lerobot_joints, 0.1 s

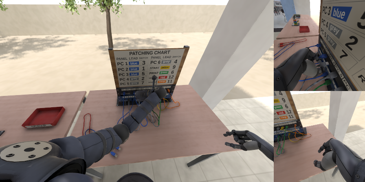R joints -14 45 25 119 75 -66 27, 445 -331 995, 9 64 -77, 99 -14 0, 17, tips 15 24 124, 15 70 125, 6 43 74, -10 40 66, -21 39 60. L joints 38 -7 -26 75 -46 -114 134, 623 188 965, 58 28 -77, 43 -90 -1, 4, tips 17 -34 124, 16 -60 125, 7 -45 63, -10 -43 56, -22 -41 51. Torso joints 752. Base. Head 20 42. Camera 130 29 1471, 70 25 -67, 34 -94 0
{"right_j1.pos": -14.3, "right_j2.pos": 44.5, "right_j3.pos": 24.6, "right_j4.pos": 119.3, "right_j5.pos": 74.6, "right_j6.pos": -65.9, "right_j7.pos": 27.2, "right_grip.pos": 18, "right_thumb_x.pos": 15.1, "right_thumb_y.pos": 24.2, "right_thumb_z.pos": 124.4, "right_index_x.pos": 14.9, "right_index_y.pos": 69.8, "right_index_z.pos": 125.3, "right_middle_x.pos": 5.9, "right_middle_y.pos": 43.4, "right_middle_z.pos": 73.8, "right_ring_x.pos": -9.6, "right_ring_y.pos": 39.9, "right_ring_z.pos": 66.0, "right_little_x.pos": -21.3, "right_little_y.pos": 39.2, "right_little_z.pos": 59.8, "left_j1.pos": 38.0, "left_j2.pos": -7.2, "left_j3.pos": -26.2, "left_j4.pos": 75.1, "left_j5.pos": -46.1, "left_j6.pos": -114.3, "left_j7.pos": 134.2, "left_grip.pos": 4, "left_thumb_x.pos": 16.6, "left_thumb_y.pos": -33.7, "left_thumb_z.pos": 124.1, "left_index_x.pos": 16.2, "left_index_y.pos": -60.0, "left_index_z.pos": 125.0, "left_middle_x.pos": 6.9, "left_middle_y.pos": -44.9, "left_middle_z.pos": 62.8, "left_ring_x.pos": -9.8, "left_ring_y.pos": -42.7, "left_ring_z.pos": 55.8, "left_little_x.pos": -22.0, "left_little_y.pos": -41.5, "left_little_z.pos": 50.5, "t1.pos": 752.4, "forward.pos": 0.0, "left.pos": 0.0, "turn_left.pos": 0.0, "pan.pos": 19.9, "tilt.pos": 41.9}

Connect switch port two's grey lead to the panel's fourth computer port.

{"right_j1.pos": -14.3, "right_j2.pos": 44.5, "right_j3.pos": 24.5, "right_j4.pos": 119.2, "right_j5.pos": 74.6, "right_j6.pos": -65.8, "right_j7.pos": 27.2, "right_grip.pos": 18, "right_thumb_x.pos": 15.0, "right_thumb_y.pos": 24.3, "right_thumb_z.pos": 124.4, "right_index_x.pos": 14.8, "right_index_y.pos": 69.6, "right_index_z.pos": 125.1, "right_middle_x.pos": 5.7, "right_middle_y.pos": 43.7, "right_middle_z.pos": 74.1, "right_ring_x.pos": -9.7, "right_ring_y.pos": 40.4, "right_ring_z.pos": 65.7, "right_little_x.pos": -21.1, "right_little_y.pos": 39.3, "right_little_z.pos": 59.9, "left_j1.pos": 38.9, "left_j2.pos": -6.1, "left_j3.pos": -27.4, "left_j4.pos": 74.5, "left_j5.pos": -43.9, "left_j6.pos": -114.6, "left_j7.pos": 135.1, "left_grip.pos": 0, "left_thumb_x.pos": 17.5, "left_thumb_y.pos": -41.6, "left_thumb_z.pos": 122.2, "left_index_x.pos": 16.6, "left_index_y.pos": -52.0, "left_index_z.pos": 123.0, "left_middle_x.pos": 6.9, "left_middle_y.pos": -45.0, "left_middle_z.pos": 62.8, "left_ring_x.pos": -9.9, "left_ring_y.pos": -42.6, "left_ring_z.pos": 55.9, "left_little_x.pos": -21.7, "left_little_y.pos": -41.5, "left_little_z.pos": 50.5, "t1.pos": 752.7, "forward.pos": 0.1, "left.pos": 0.0, "turn_left.pos": 0.0, "pan.pos": 19.9, "tilt.pos": 41.9}
